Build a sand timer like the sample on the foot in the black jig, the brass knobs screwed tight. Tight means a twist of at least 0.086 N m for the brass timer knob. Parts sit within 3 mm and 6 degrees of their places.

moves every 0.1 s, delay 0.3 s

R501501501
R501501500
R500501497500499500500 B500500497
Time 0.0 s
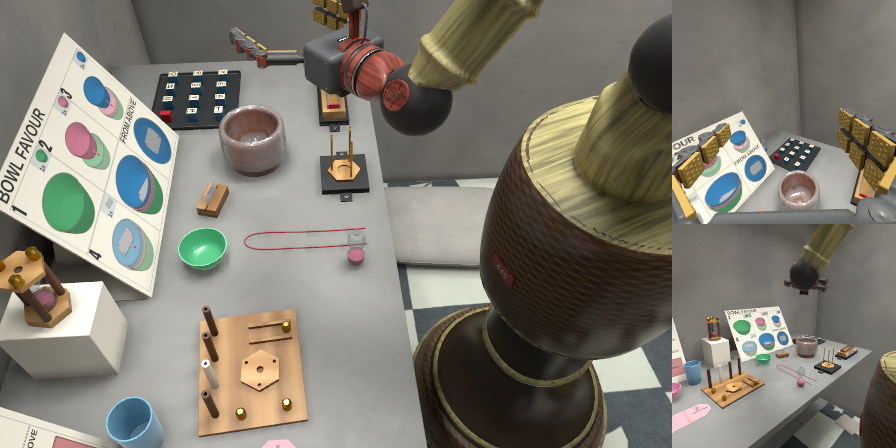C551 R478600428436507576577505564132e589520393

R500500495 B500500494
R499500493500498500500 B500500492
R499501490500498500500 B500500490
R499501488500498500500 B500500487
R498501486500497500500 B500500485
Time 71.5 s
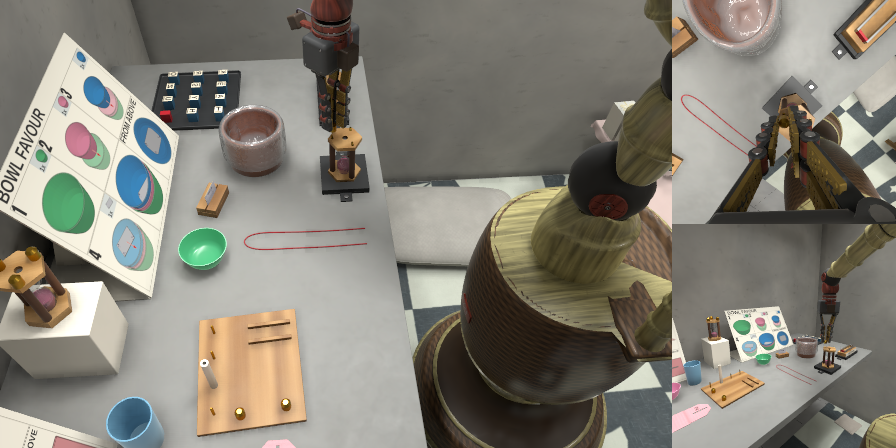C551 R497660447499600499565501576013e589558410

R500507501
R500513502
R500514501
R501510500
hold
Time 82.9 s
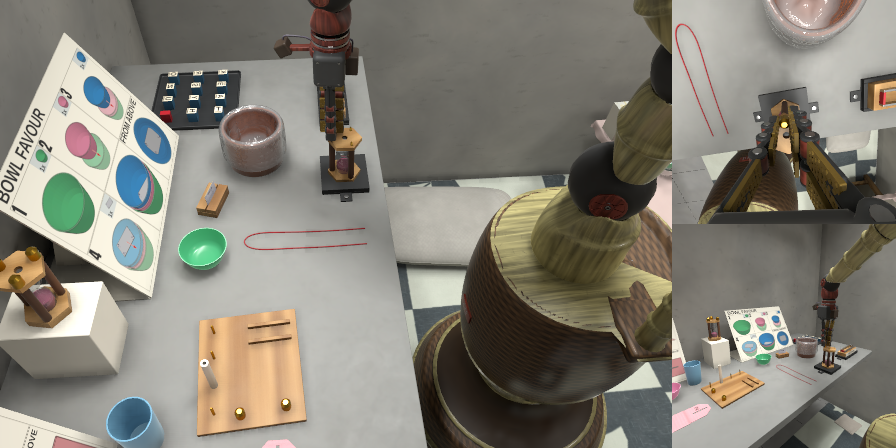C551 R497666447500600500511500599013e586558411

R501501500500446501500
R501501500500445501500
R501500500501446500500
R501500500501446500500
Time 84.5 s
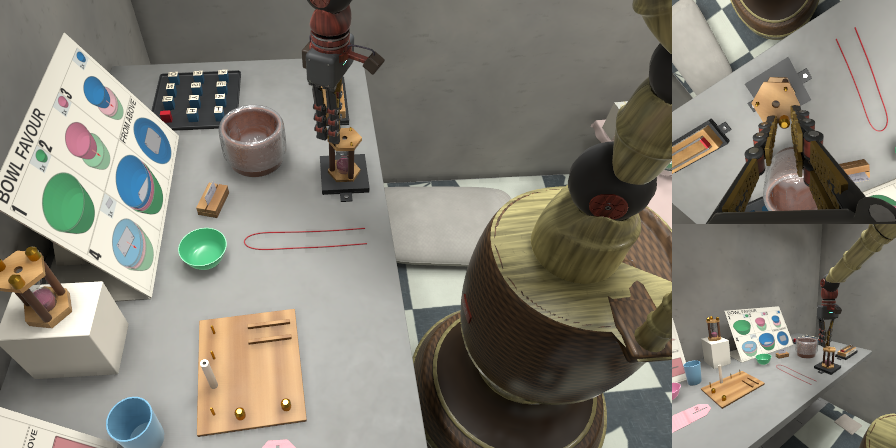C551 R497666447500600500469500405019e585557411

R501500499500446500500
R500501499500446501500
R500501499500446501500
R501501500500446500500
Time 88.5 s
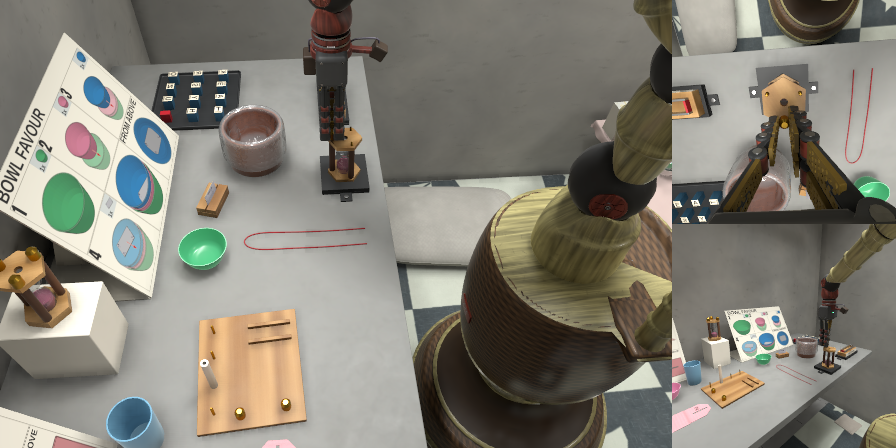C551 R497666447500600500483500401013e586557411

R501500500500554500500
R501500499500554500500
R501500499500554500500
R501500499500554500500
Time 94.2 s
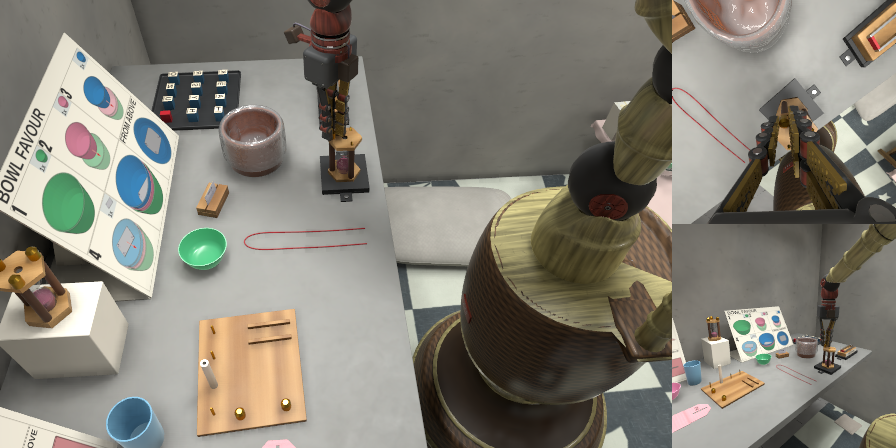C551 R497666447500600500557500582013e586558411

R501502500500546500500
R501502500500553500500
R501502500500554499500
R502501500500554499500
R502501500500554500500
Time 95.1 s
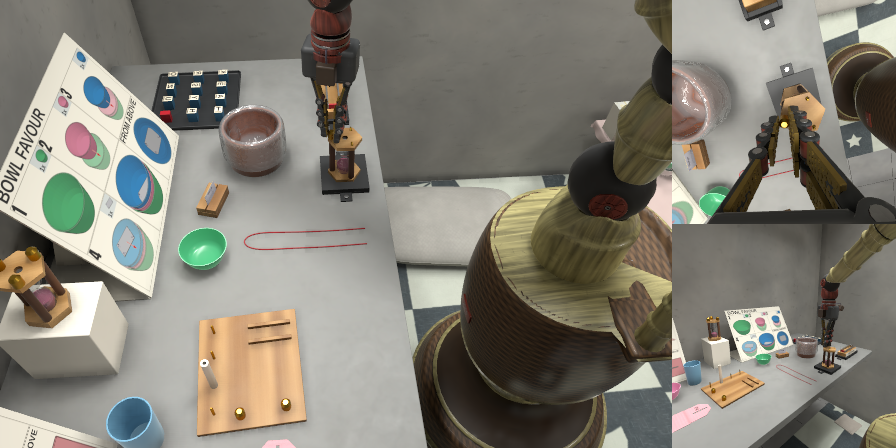C551 R497666447499600500592500461013e586558411

R501501500499554500500
R501501500499554500500
R501501500500554500500
R501501500500554499500
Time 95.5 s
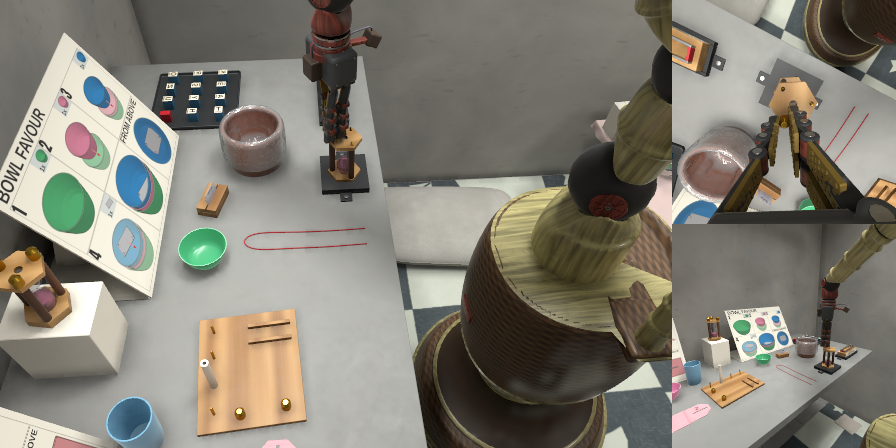C551 R497666447499600500534500406013e586558411

R501501500500554500500
R502501500500554500500
R502501500500554500500
R501501500499554500500
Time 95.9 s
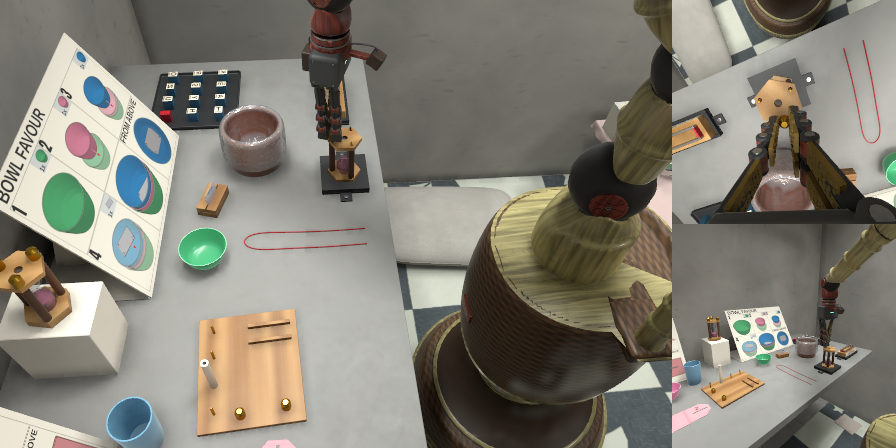C551 R497666447500600500454500411013e586557411

R501502500500554500500
R501502500500554500500
R501501499500554500500
R501501499500554500500
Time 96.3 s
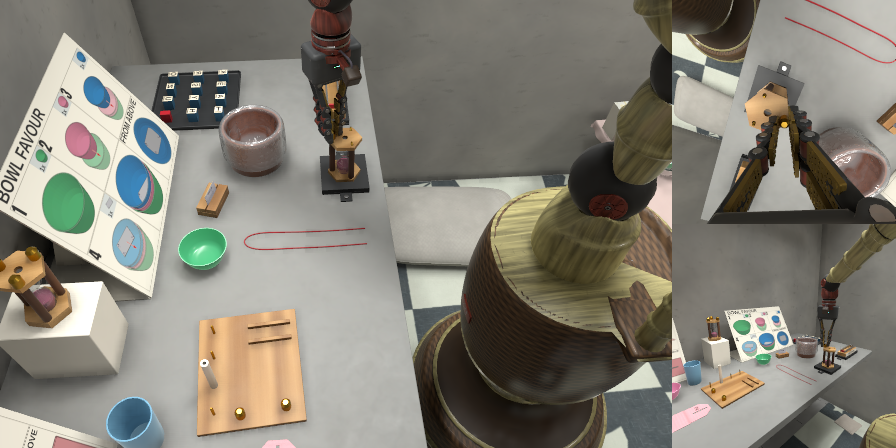C551 R497666447500600500404500473013e585557411

R501501500500554500500
R501501500500554500500
R501501500500554500500
R501501500500554500500
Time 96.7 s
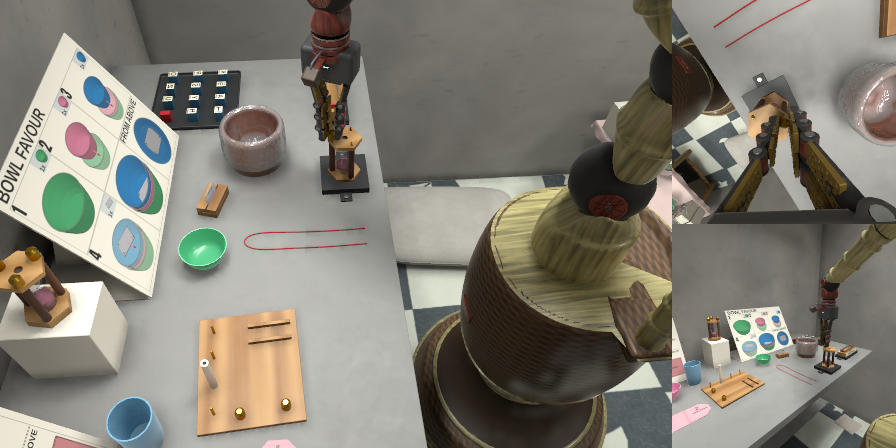C551 R497666447500600500410500543013e585557411

R501501500500554500500
R501502500500551500510
R501502500500537500506
R501501500501517500500
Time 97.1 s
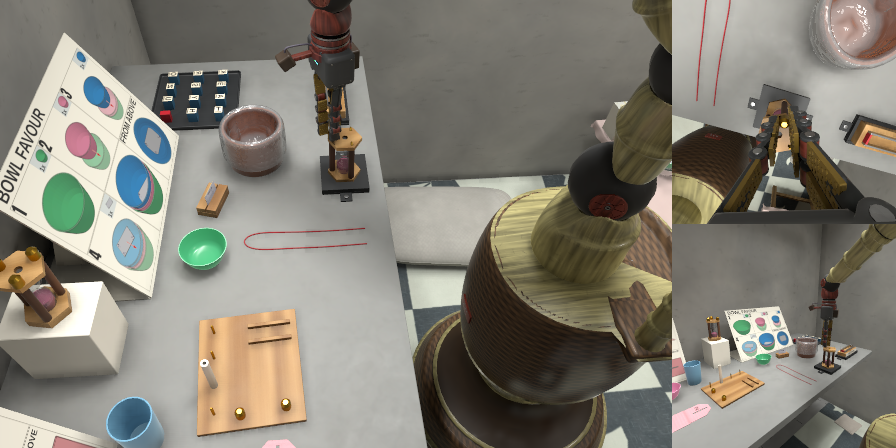C551 R497666447500600499480501598013e585557411

R501501500501486500500
R501501499500459500500
R502501499500448500500
R502501500500446500500
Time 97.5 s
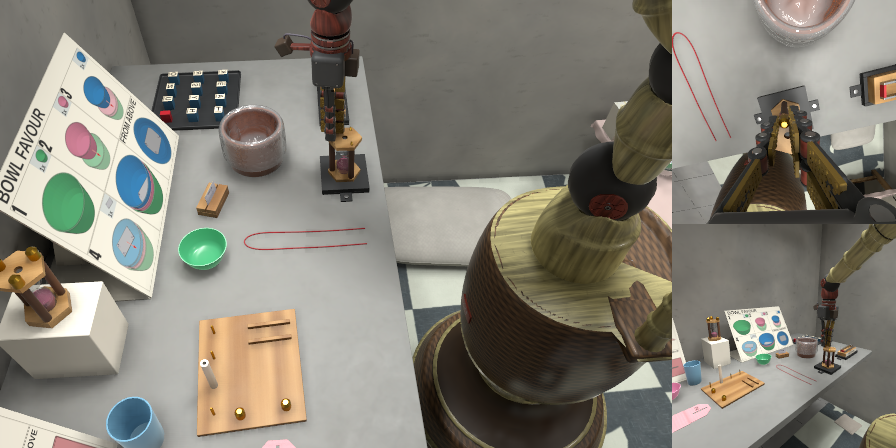C551 R497666447500600500511500599016e585557411

R501500500500446500500
R500500500500446501500
R501501500500446501500
R502501500500446500500
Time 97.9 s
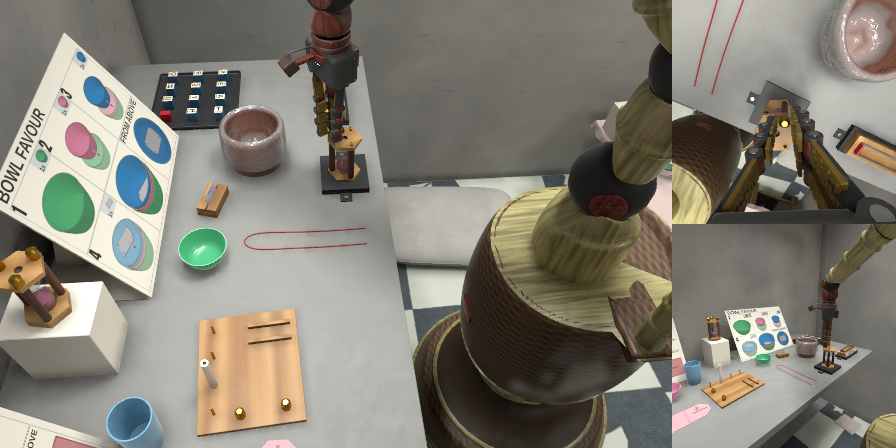C551 R497667447500600500430500572019e585557411

R501500500500446500500
R500500500500446500500
R501501500500446500500
R501501500500446500500
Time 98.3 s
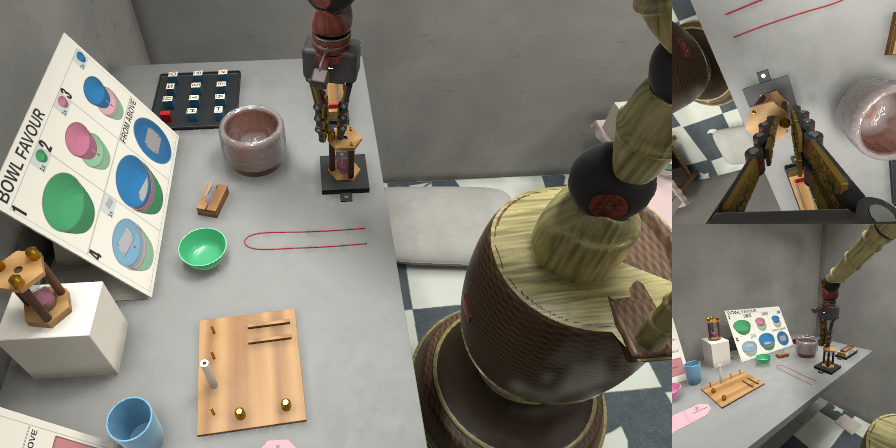C551 R497667447500600500400500508019e586557411

R501500500500446500500
R501500500500446501500
R501501499500445501500
R501501499500446500500
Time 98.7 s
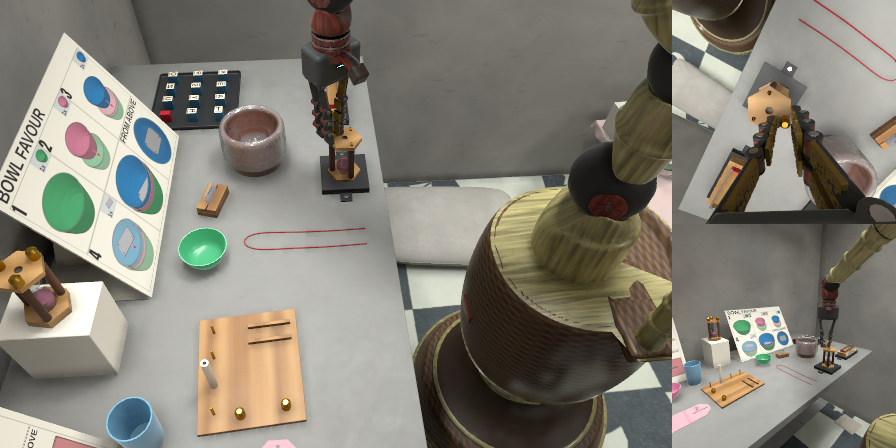C551 R497667447500600500426500432019e585557411

R500500500501446500500
R500500500500446501500
R501501500500446500500
R501501500500446500500
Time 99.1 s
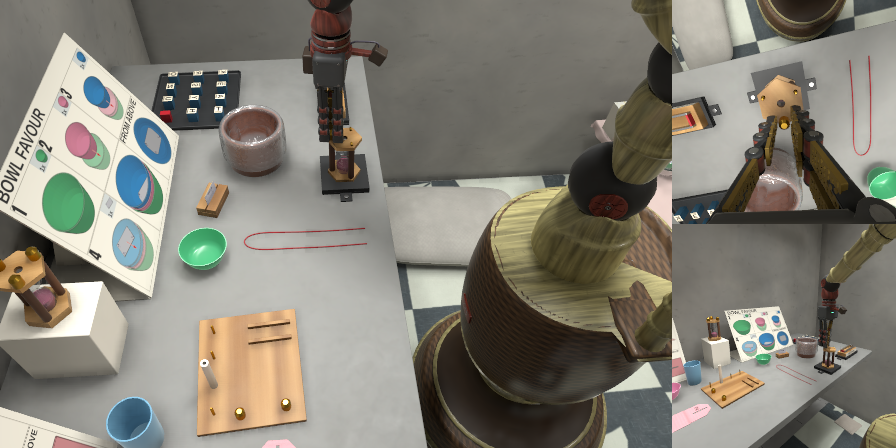C551 R497667447500600500510500400019e585557411

R501500499500446501500
R501500499500446501500
R501500500501446500500
R501501500501446500500
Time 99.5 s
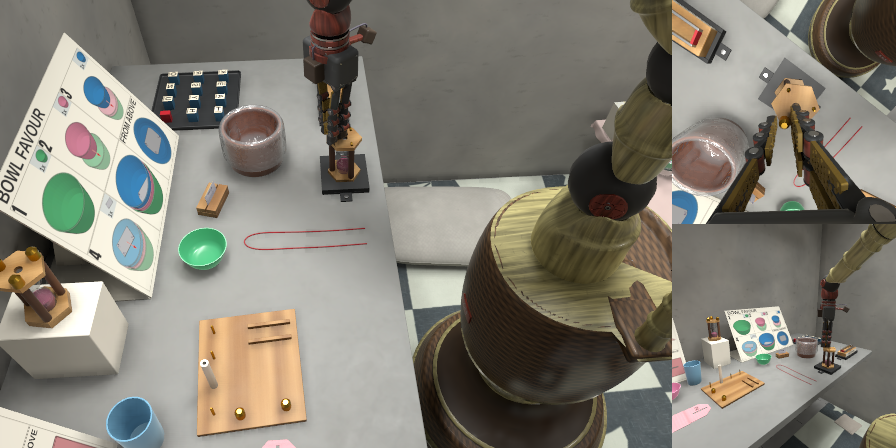C551 R497667447500600499573499432019e585557411

R501501499500446500500
R501501499500446501500
R501500500500446501500
R501500500500449500481
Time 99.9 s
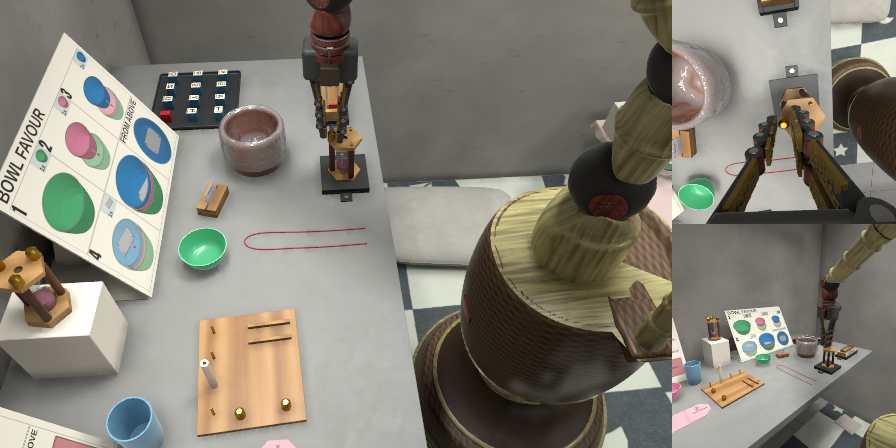C551 R497667447500600500600500507019e585557411

R501501499500463500500
R501501499500479500500
R501500500500491500500
R501500500
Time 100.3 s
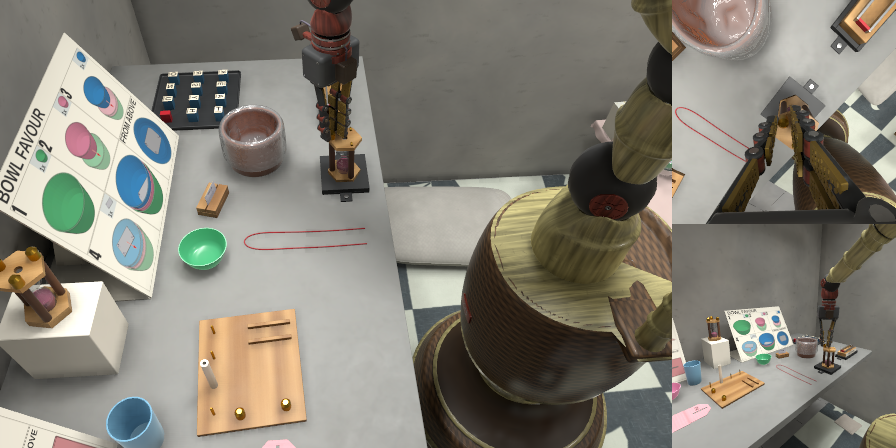C551 R497667447500600500563500578018e585557411

hold
hold
hold
hold
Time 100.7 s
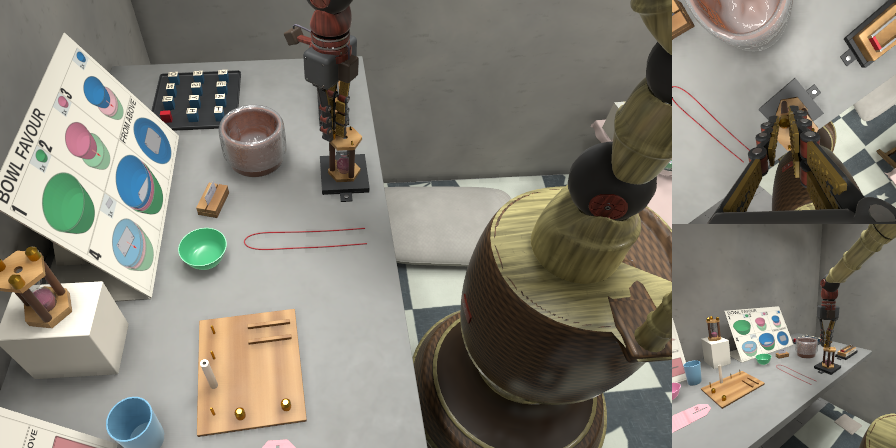C551 R497667447500600500556500583013e585557411

hold
hold
hold
R501499500
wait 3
R500500500500523500500
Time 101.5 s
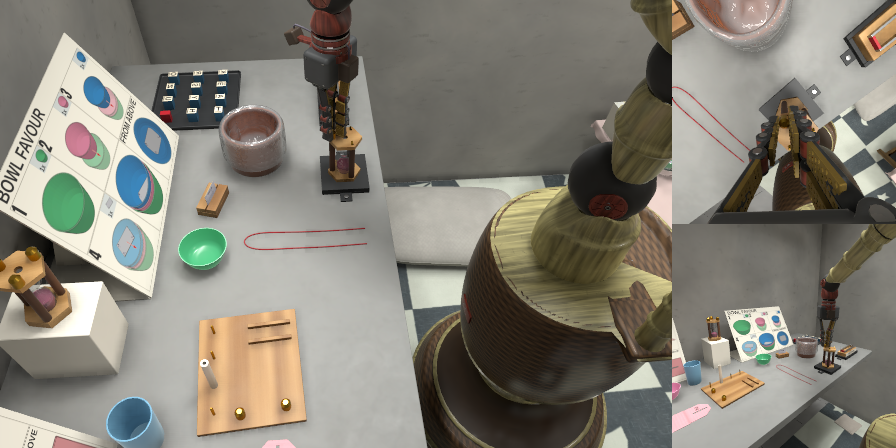C551 R497666447500600500557500582013e585557411

R500500500500546500500
R501500500500554500500
R501500499500555500500
R501500500500555500500
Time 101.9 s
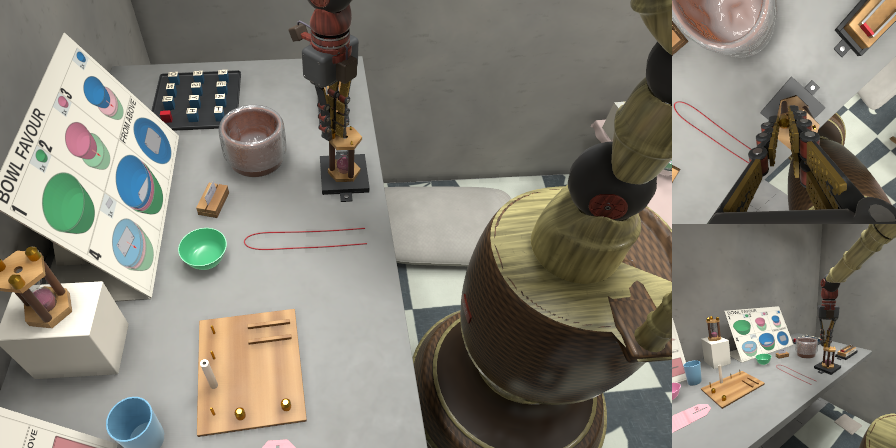C551 R497666447500600499575500566013e585557411

R501501500500555500500
R501501500500555500500
R501501500500554499500
R501500500500554499500
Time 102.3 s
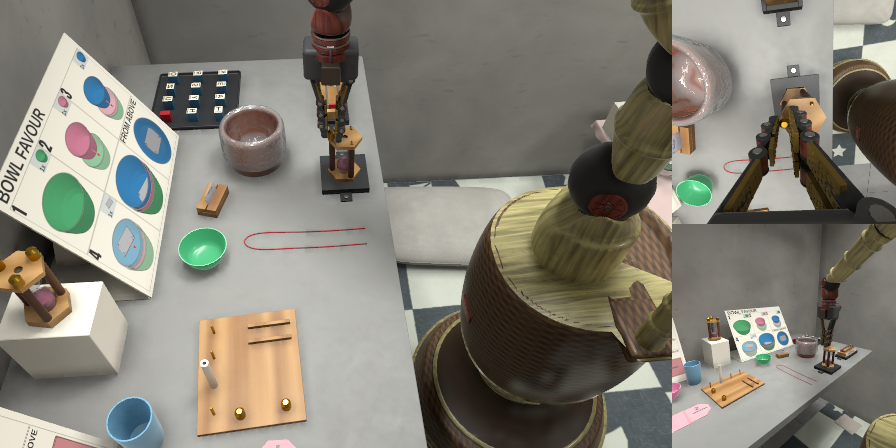C551 R497666447499600499598500479013e585557411

R501500500500555500500
R502500499500555500500
R502500499500555500500
R501500499500555500500
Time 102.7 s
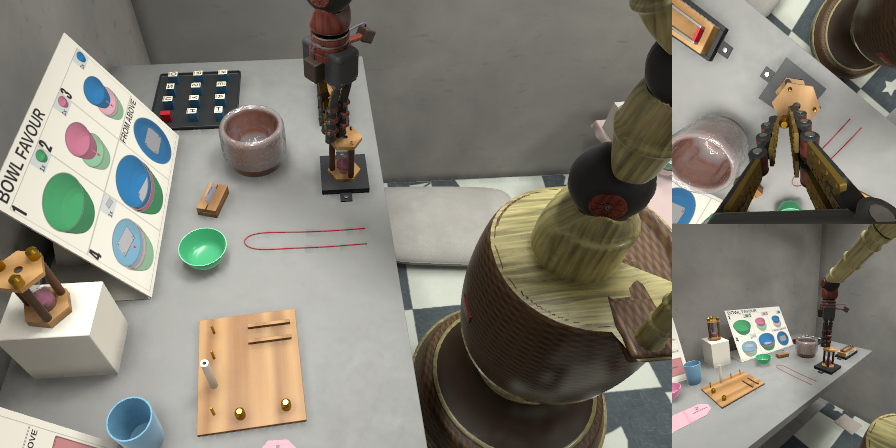C551 R497667447500600500551500414013e585557411

R501500500499555499500
R501500500499555500500
R501500500500555500500
R501500499500555500500
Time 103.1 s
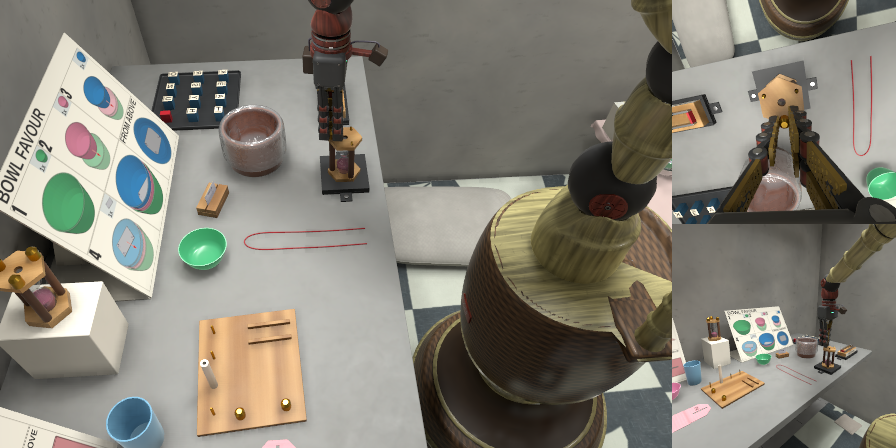C551 R497666447500600500471500404013e585556411

R501500499500556500500
R501500499500556500500
R501500500500555500500
R501500500500555500500
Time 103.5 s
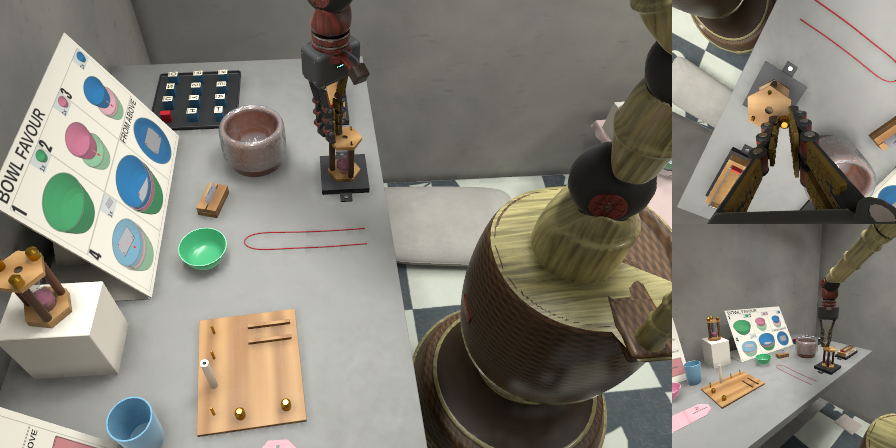C551 R497666447500600500410500457013e585556411

R501501499500556500500
R501501499500556500500
R501501500500555501500
R501501500500555501500
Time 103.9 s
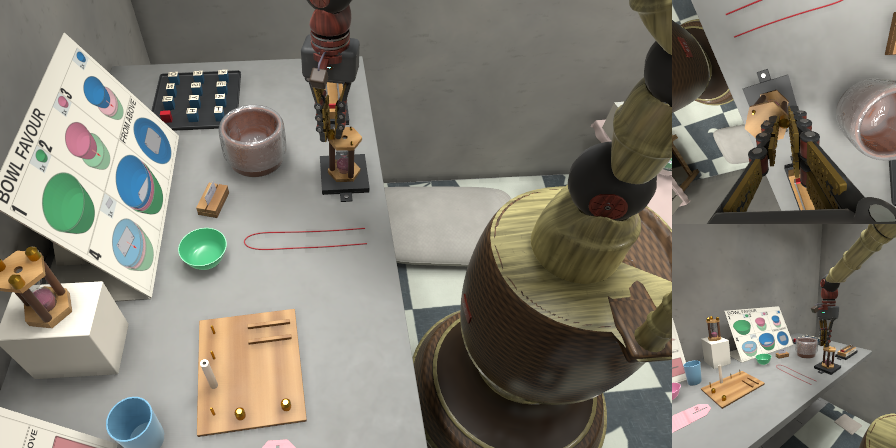C551 R497666447500600500408500538013e585556411

R501500500500556500500
R501500500500555499500
R501501500500551500500
R501501500501533500500
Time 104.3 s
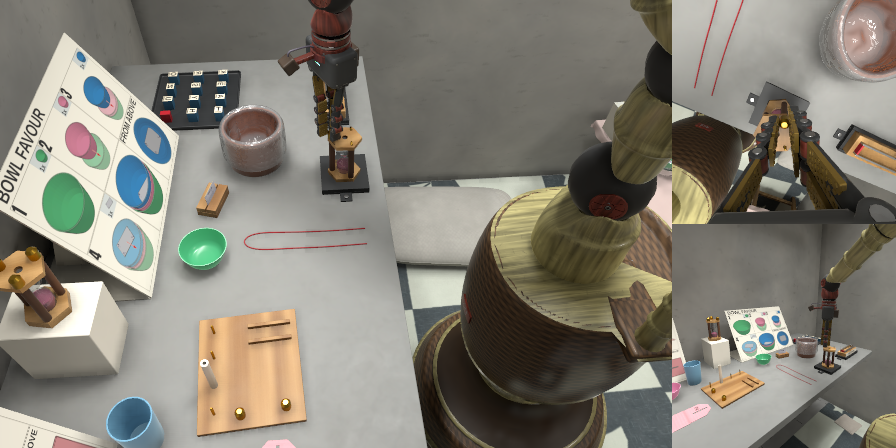C551 R497666447499600500456500590013e585556411

hold
R501500499500502500500
hold
R501500500500500500510
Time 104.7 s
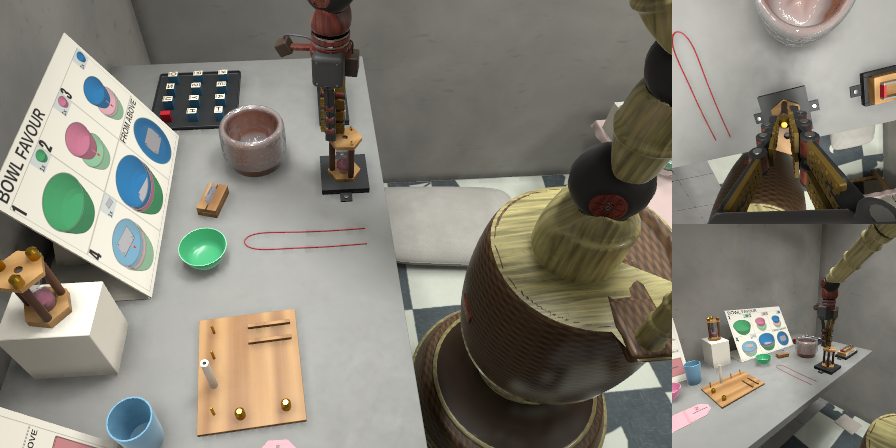C551 R497667447500600500515500599012e585556411

R501500500500500500508
hold
hold
hold
hold
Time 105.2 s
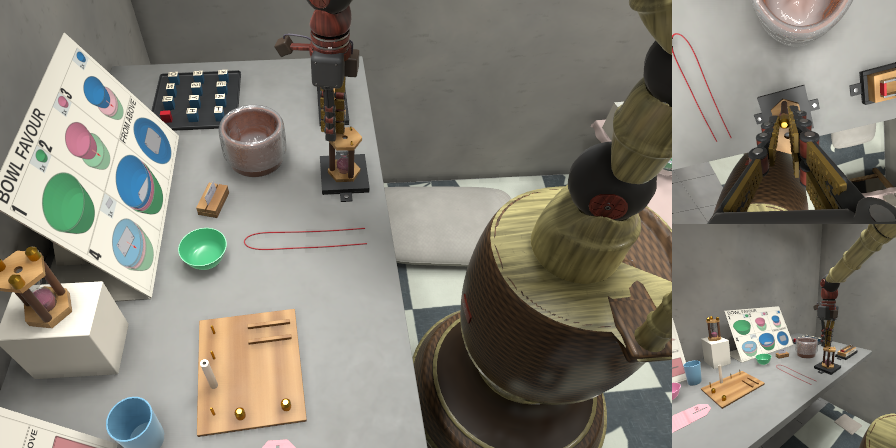C551 R497666447500600500515500599015e585556411

R501501499500496500500
R501501499500479500500
R501501500500461501500
R501501500500453501500
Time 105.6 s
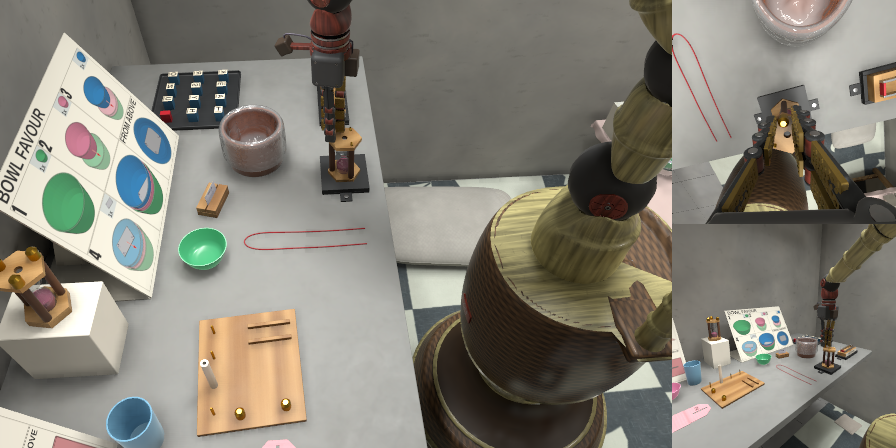C551 R497666447500600500515500599020e585556411

R501501500500451500500
R501500499500451500500
R501500499500451500500
R502500500500451500500
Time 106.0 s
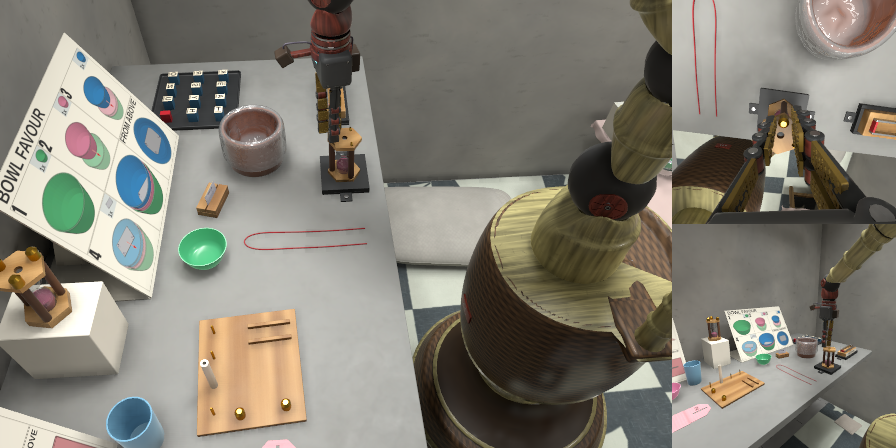C551 R497667447500600500458500591020e585556411

R501501500500451500500
R501501500500451500500
R501498500500455501500
R501486500500472501500
